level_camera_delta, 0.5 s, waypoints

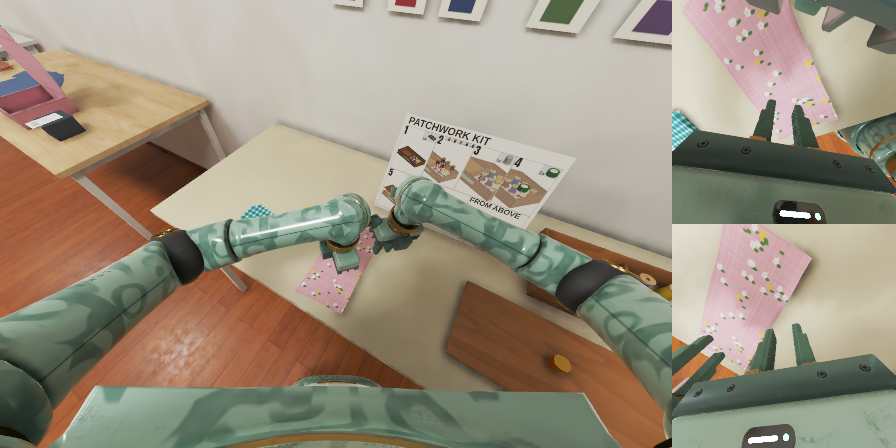R 123 516 310, -18 98 6, 95 15 27, 24. L 6 515 269, -5 99 10, 29 11 -95, 24. Base. Head 1 53. Camera 594, 0 80 60, 100 0 0

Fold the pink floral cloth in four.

R480495472508434489500 L457495561489567491500 B500500500
